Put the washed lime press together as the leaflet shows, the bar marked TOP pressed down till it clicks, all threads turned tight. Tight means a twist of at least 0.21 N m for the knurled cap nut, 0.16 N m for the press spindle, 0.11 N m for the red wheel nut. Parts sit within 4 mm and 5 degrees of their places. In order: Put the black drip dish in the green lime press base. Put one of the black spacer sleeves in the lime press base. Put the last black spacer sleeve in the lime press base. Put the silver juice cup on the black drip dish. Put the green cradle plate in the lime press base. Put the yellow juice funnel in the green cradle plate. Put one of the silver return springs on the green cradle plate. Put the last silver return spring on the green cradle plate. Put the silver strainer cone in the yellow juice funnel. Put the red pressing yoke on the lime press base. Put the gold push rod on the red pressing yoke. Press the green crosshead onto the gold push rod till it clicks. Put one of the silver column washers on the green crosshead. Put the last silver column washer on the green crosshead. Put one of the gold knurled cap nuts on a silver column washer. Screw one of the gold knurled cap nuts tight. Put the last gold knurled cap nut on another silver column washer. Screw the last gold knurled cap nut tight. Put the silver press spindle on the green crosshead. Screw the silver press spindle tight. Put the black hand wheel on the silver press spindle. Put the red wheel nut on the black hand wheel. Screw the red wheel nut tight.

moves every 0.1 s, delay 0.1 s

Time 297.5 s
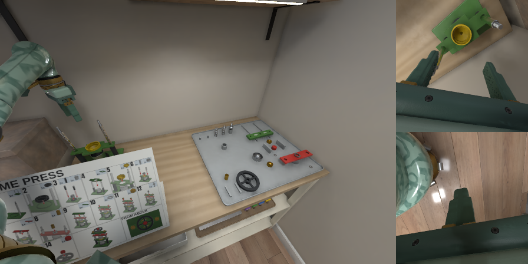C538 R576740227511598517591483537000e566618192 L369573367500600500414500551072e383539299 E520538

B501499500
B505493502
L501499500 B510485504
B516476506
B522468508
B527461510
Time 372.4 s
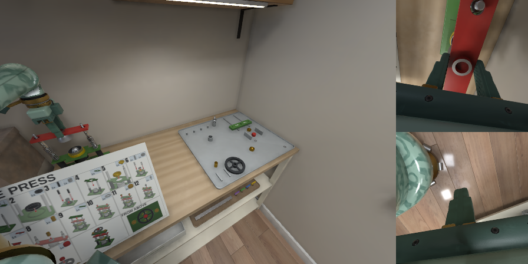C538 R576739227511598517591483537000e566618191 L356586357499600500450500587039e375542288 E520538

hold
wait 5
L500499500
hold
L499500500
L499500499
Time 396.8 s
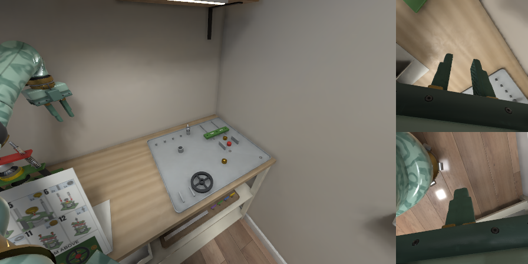C538 R576739227511598517591483537000e566618191 L363573365500600500539500592030e384541300 E520538

B538471490
B538471490
B538471490
B537472489
B535473490
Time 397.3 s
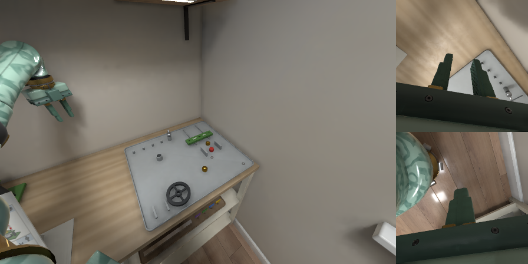C538 R576739227511598517591483537000e567618191 L363573365500600500539500592030e384541300 E520538

B534473490
B533474491
B532476491
B530478492
B528479492
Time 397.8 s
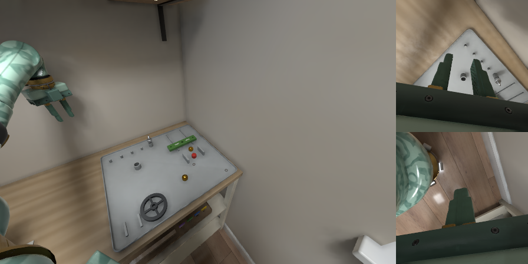C538 R576739227511598517591483537000e566618191 L363572365500600500539500592030e384541300 E520538

B525480493
B522482494
B520485494
B518487495
B515489496
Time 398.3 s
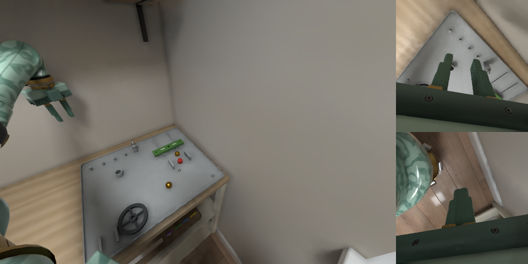C538 R576739227511598517591483537000e566618191 L363572365500600500539500592030e384541300 E520538

B511491497
B508494498
B505496498
hold
hold
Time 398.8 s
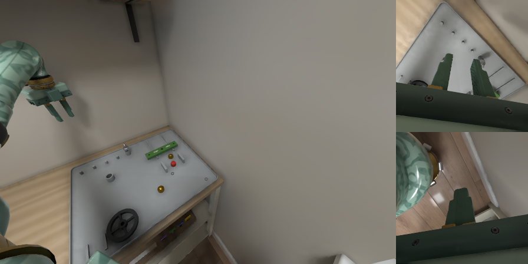C538 R576739227511598517591483537000e566618191 L363573365500600500539500592030e384541300 E520538

hold
hold
hold
L513501501500494500500
L527504503500489500526
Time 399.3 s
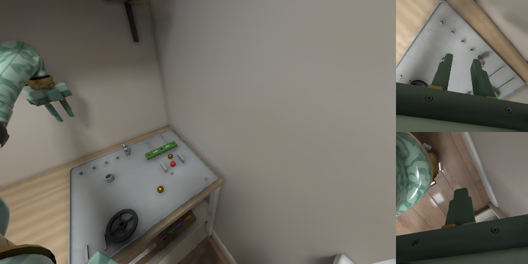C538 R576739227511598517591483537000e566618191 L363573365500600500539500592030e384541300 E520538

L539512505500486500500
L545520507500486500500
L547526508500486499500
L547527508500486499500
L547527508500486499500
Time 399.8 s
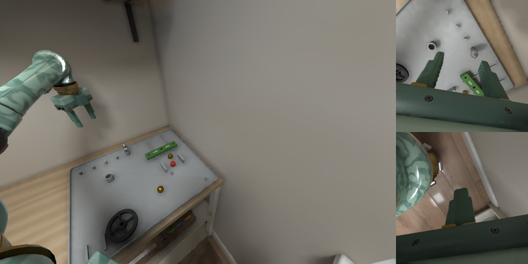C538 R576739227511598517591483537000e566618191 L382580368499600500517500599056e383545299 E520538

L547527509500487499500
L547528510500487499500
L547527510500487499500
L546527510500487500500
L545526511500487500500
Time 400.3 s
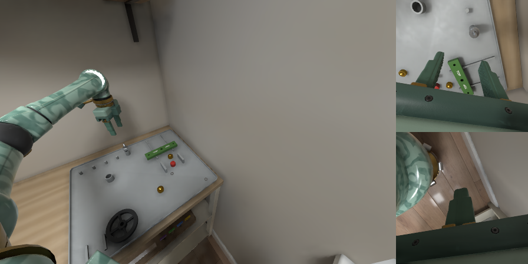C538 R576739227511598517591483537000e566618191 L406595374500600500492500600056e389551304 E520538

L545527511500486500500
L545528511501485500500
L545528511501485500500
L543529512501485500500
L540530512500484500500
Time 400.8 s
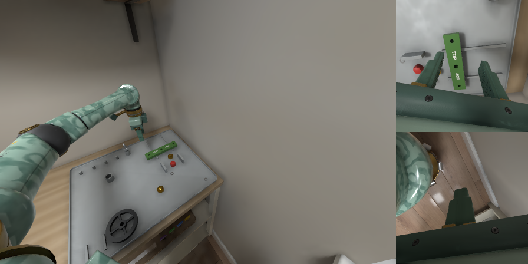C538 R576739227511598517591483537000e566618191 L429609380500600500467500594056e402558313 E520538

L536531511500483500500
L525529507501484500500
L514526504501487500500
L505515502501492500500
hold
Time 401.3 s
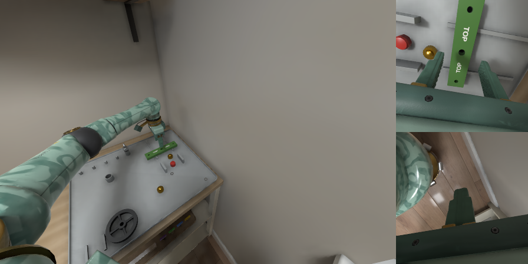C538 R576739227511598517591483537000e566618191 L445625385500600499442500581056e417564318 E520538

hold
hold
L500500499
L500502499
L500511500
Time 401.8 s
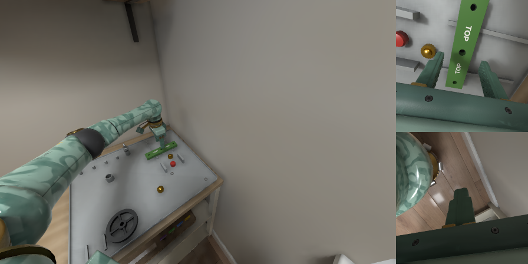C538 R576739227511598517591483537000e566618191 L446626385500600500440500580056e418565318 E520538

L500521501
L500525501
L500522501
L500517500
L500511499
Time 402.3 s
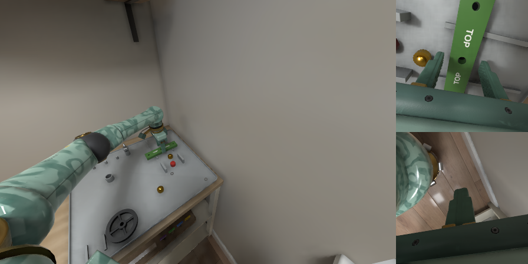C538 R576739227511598517591483537000e566618191 L445636385500600500440500580056e422569318 E520538

L500505500
hold
hold
L500499500500500499460
L500499500500500499460
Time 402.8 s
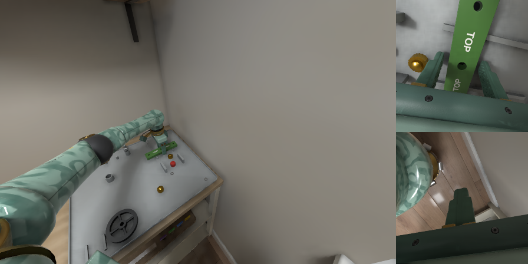C538 R576739227511598517591483537000e566618191 L446639385500600500440500580056e423570318 E520538

L500500499500500500460
L500500499500500500490
L500499499500500500490
L500495499500500500490
L500490500
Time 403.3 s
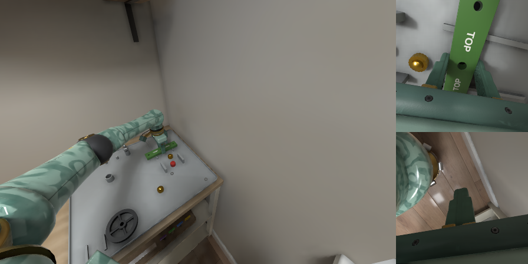C538 R576739227511598517591483537000e566618191 L446639385500600500440500580040e423570318 E520538

L500483500
L500480500
L500485500
L500493500
hold
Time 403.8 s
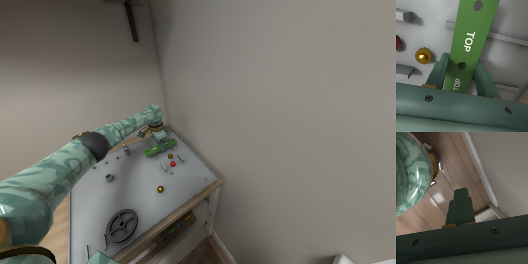C538 R576739227511598517591483537000e566618191 L446632385500600500440500580040e420568318 E520538

hold
L486487494
L472476488500501500500
L461470484500502500500e455484486
L458470482
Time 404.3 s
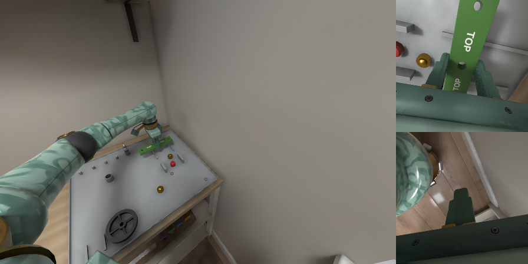C538 R576739227511598517591483537000e566618191 L438626382500600501440500580040e413566316 E520538

L456470481499502500500
L455470480
L454471479
L455471479500501500500
L456471480500502500500
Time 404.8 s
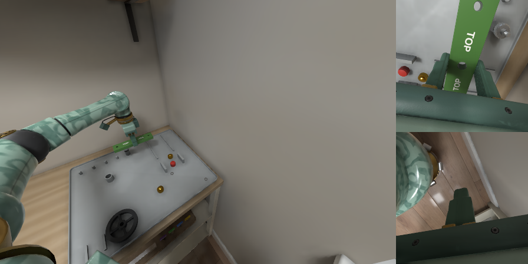C538 R576739227511598517591483537000e566617191 L416611372500600501442500582040e392557306 E520538

L455471480499502500500
L456471479
L455470479499501500500
L456470479500502500500
L456471479
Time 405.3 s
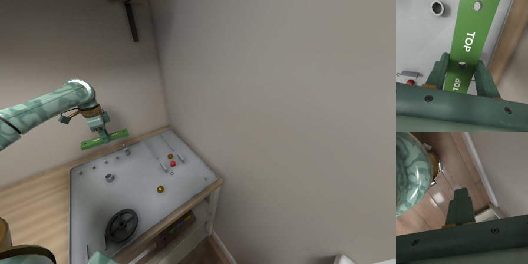C538 R576739227511598517591483537000e566617191 L393597362500600500445500583040e378548292 E520538

L456471478500501500500
L456471478499501500500
L456470478
L457471478500501501500
L456472477500502501500
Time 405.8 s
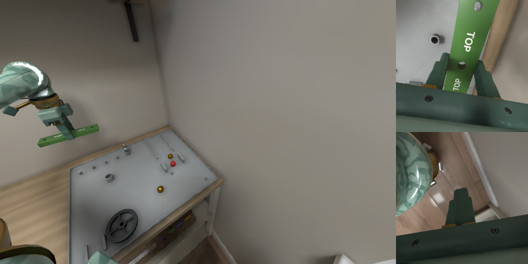C538 R576739227511598517591483537000e566617191 L370582350501600500447500585040e371540280 E520538

L457474478
L462482480500502500500
L470490484
L483495490
L494497496
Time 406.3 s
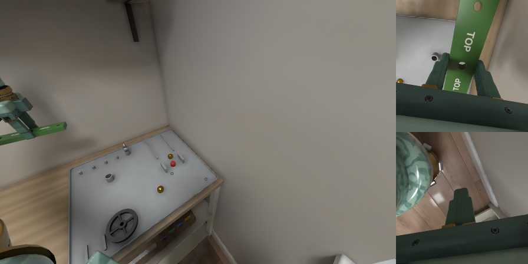C538 R576739227511598517591483537000e567618191 L351573340501600500449500586040e368536272 E520538

hold
hold
B499501500
B497502501
L500499499 B494505502
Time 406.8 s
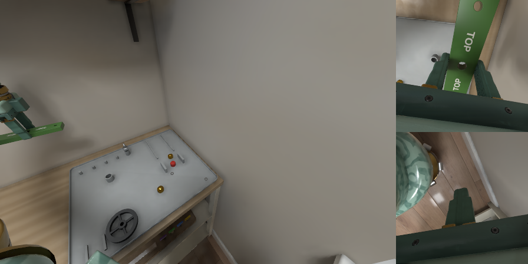C538 R576739227511598517591483537000e566617191 L350573340500600500449500586040e368536272 E520538

B490508503
B486511504
B482513506
B479516507
B476519507
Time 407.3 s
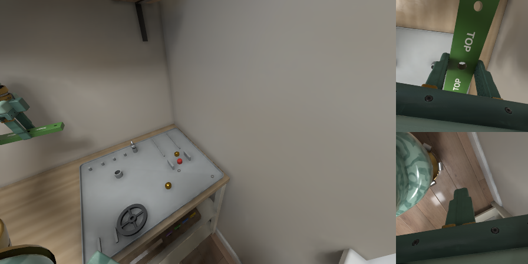C538 R576739226511598517591483537000e567617191 L351573340500600500449500586040e369536273 E520538

B473521508
B471522509
B469524510
B467526510
B464527511
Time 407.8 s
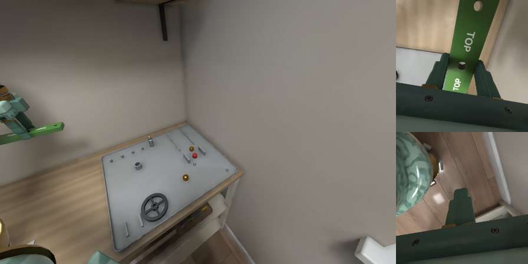C538 R576739227511598517591483537000e568617192 L350573340500600500449500586040e370536273 E520538

B463528511
B462529512
B461530512
B461530512
B462530512
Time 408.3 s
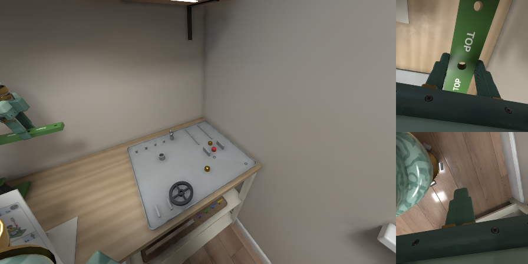C538 R576739227511598517591483537000e569617192 L351573340500600500449500586040e370536274 E520538

B462529512
B463528511
B463528511
B465527511
B467525510
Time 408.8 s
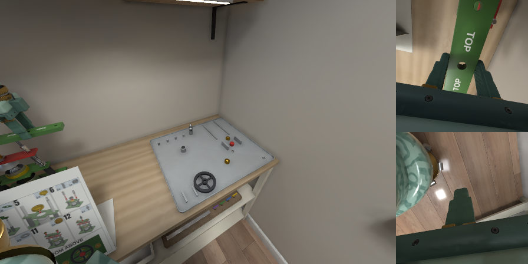C538 R576739227511598517591483537000e568617192 L351573340500600500449500586040e370536274 E520538

B470523509
B472522509
B475520508
B477517507
B481515506
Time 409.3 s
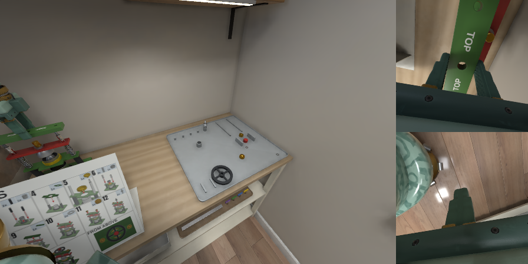C538 R576739227511598517591483537000e568618192 L351573340500600500449500586040e370536273 E520538

B484513505
B487510504
B491507502
B495504501
hold
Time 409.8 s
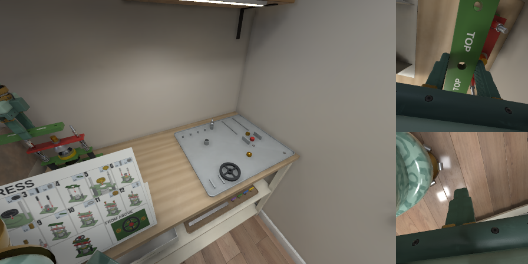C538 R576739227511598517591483537000e567618191 L351573340500600500449500586040e369536272 E520538

hold
hold
hold
L499500507500501500500
L498501516
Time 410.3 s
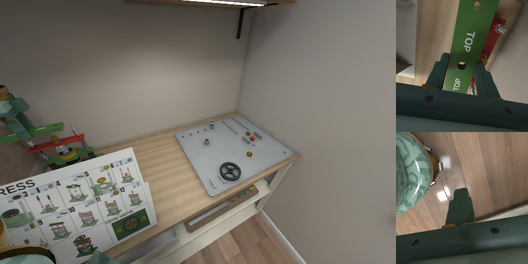C538 R576739227511598517591483537000e567618191 L350573340500600500449500586040e368536272 E520538

L497502521500502500500
L497502522
L497502521501502501500
L498502519501502501500
L498504514
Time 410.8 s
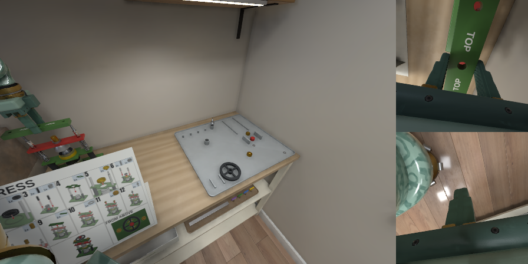C538 R576739227511598517591483537000e567617191 L349575351501600500452500588040e373541285 E520538

L499505509500501500500
L499503504
hold
hold
hold
hold
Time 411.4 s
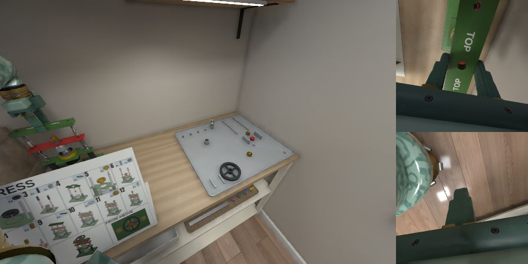C538 R576739227511598517591483537000e566617191 L348577354501600500453500589040e377542291 E520538

hold
L500498499
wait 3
L500499499
L500500499
hold
L501500500
L501500500
L501501499
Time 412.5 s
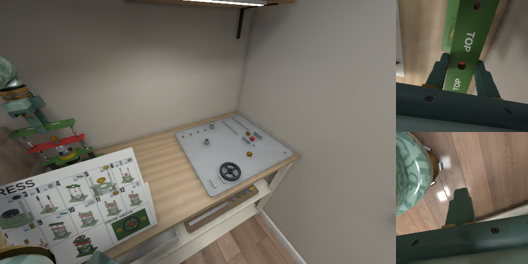C538 R576739227511598517591483537000e566617191 L348578354501600500453500588040e377542290 E520538

L500501499
L500502499
L500502500
L500498500
hold
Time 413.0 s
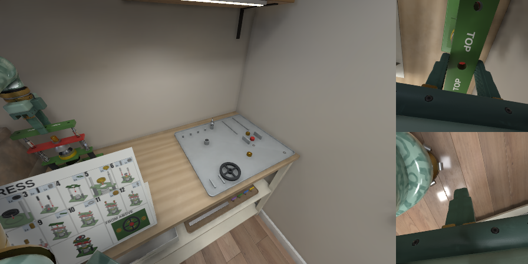C538 R576739227511598517591483537000e566618191 L348579354501600500454500589040e376543290 E520538

L500497499
hold
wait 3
L500499500
hold
L499500500
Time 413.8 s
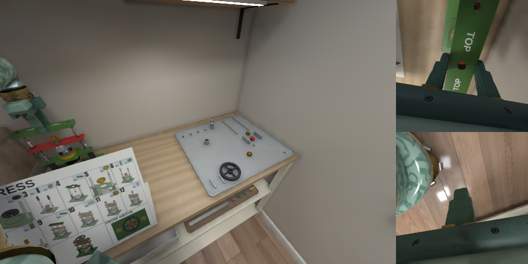C538 R576739227511598517591483537000e566618191 L348578354501600500453500588040e376542290 E520538

hold
L499500499
L500500498
hold
L501499498
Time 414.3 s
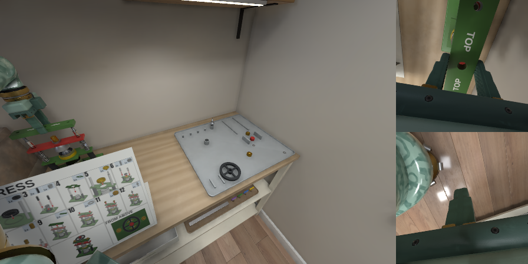C538 R576739227511598517591483537000e566617191 L348579354500600500454500589040e376542290 E520538

hold
L501499500
L500499501
L500500501
hold
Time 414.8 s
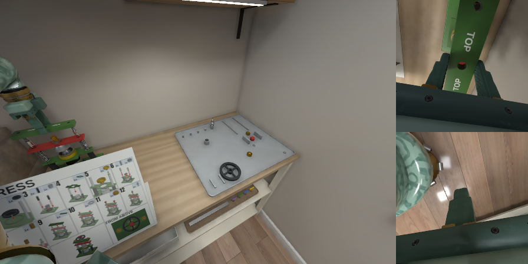C538 R576739227511598517591483537000e566617191 L348579354501600500453500589040e376542290 E520538

L500500499
hold
hold
hold
L500501500
L500503500500500501500
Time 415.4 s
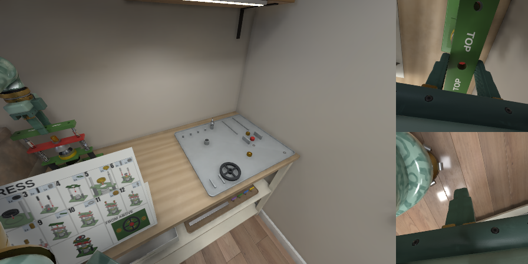C538 R576739227511598517591483537000e566617191 L348579354501600500453500589040e376543290 E520538

L500505500
L500505500
L500504500
L500504500500500500500
L500505499
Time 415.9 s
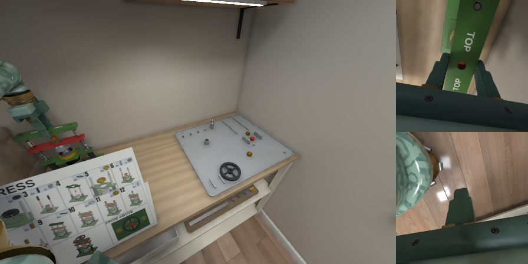C538 R576739227511598517591483537000e566618191 L348582354500600500454500589040e376543289 E520538

L500506499
L500506500
L500506500
L500507500
L500509500
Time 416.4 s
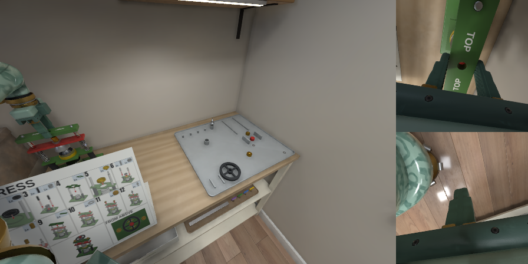C538 R576739227511598517591483537000e566618191 L348584354500600500454499589040e375544289 E520538

L500510500
L499510500
hold
hold
L500506500
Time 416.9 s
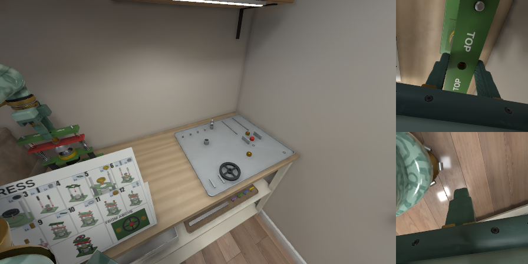C538 R576739227511598517591483537000e566618191 L348585354500600501454499589040e374544288 E520538

L500503500
L500501500
L499498500
hold
hold
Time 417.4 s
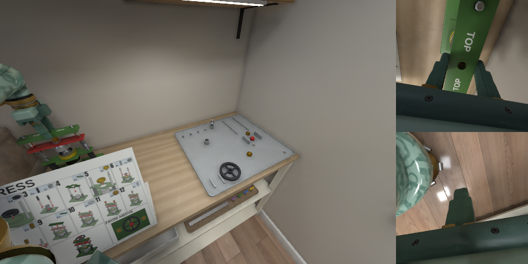C538 R576739227511598517591483537000e566617191 L348585354500600500454500589040e375544288 E520538

L500499500500500500500
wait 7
L500499500500500500512
hold
hold
L500495500
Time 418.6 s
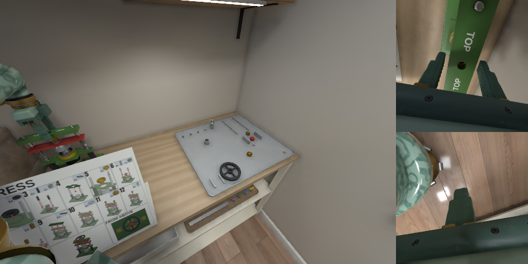C538 R576739227511598517591483537000e566617191 L348585354501600500454500589052e375544288 E520538

L500487500500500501500
L500477500
L500470500
L500475500
L500488500
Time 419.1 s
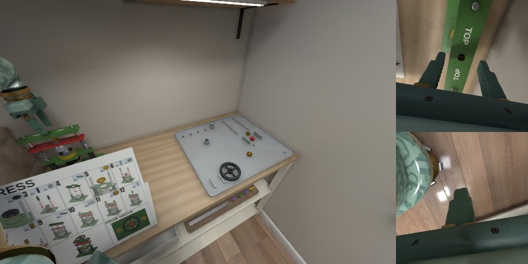C538 R576739227511598517591483537000e566618191 L348577354500600500454500589052e377542291 E520538

hold
hold
hold
hold
B501499500
B505495499
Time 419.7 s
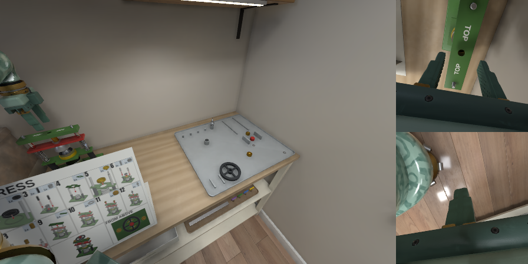C538 R576739227511598517591483537000e566618191 L348574354500600500454500589052e378542292 E520538

B510489498
B515484496
B520480495
B524475495
B527471494
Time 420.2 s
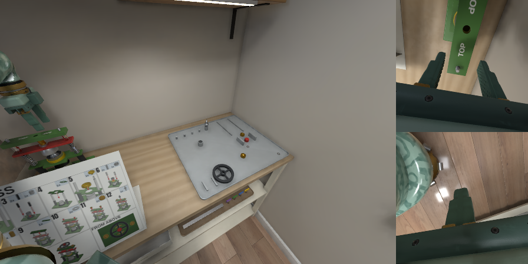C538 R576739227511598517591483537000e565618190 L348574354500600500454500589052e376542291 E520538

B530468493
B534465492
B536463492
B536462492
B536461492
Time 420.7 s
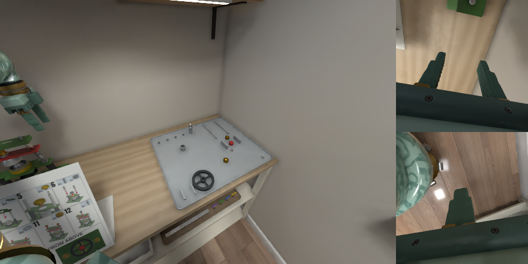C538 R576739226511598517591483537000e564617190 L348574354500600500454500589052e375541290 E520538

B536462492
B535463492
B533465492
B530468493
B527472494
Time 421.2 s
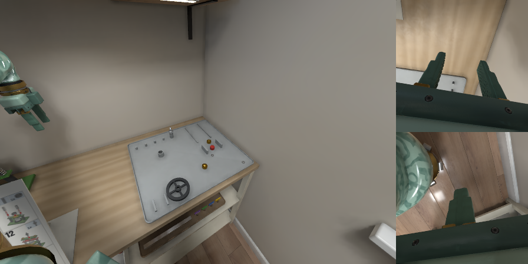C538 R576739226511598517591483537000e564617190 L348574354500600500454500589052e375541291 E520538

B523476495
L499500499 B519481496
B514486497
B509491498
hold
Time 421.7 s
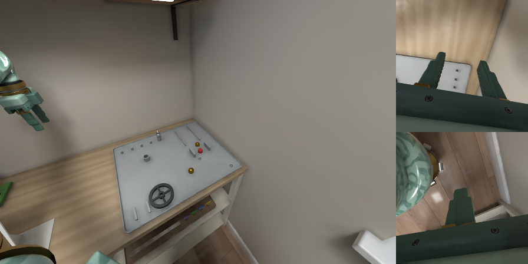C538 R576739226511598517591483537000e565617190 L348574354500600500454500589052e376541291 E520538

hold
hold
hold
hold
L515500500500504500500
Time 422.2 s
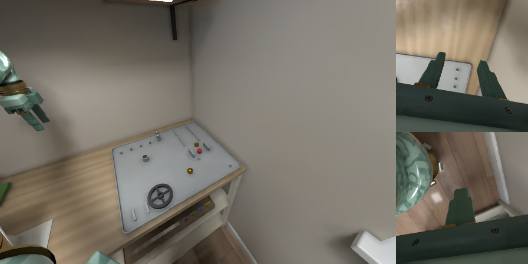C538 R576739227511598517591483537000e566618191 L348574354500600500454500589052e378542292 E520538

L531503500500507500472
L542511500500508500500
L548520500500508499500
L550525501499508499500
L550525502499507499500
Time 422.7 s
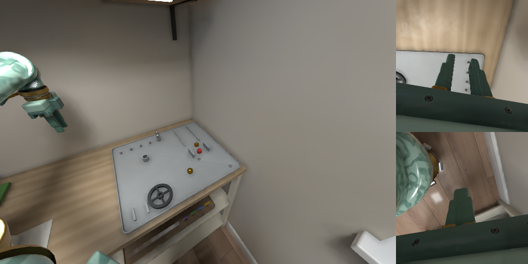C538 R576739227511598517591483537000e566618191 L366580355499600500465499594024e374542285 E520538

L550524503500506499500
L550524503500506499500
L550524503500506499500
L550523503500507499500
L550522504500507499500
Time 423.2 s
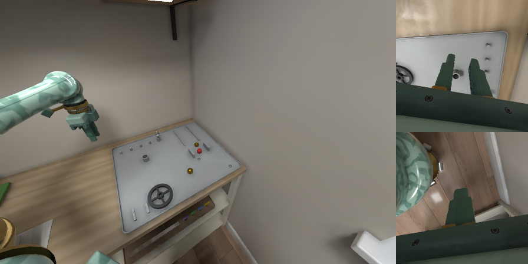C538 R576739227511598517591483537000e566618191 L392592357499600500476500597024e375545287 E520538

L550521504500506499500
L551521505500506499500
L550520505500506500500
L551519505500506500500
L551518505501506500500
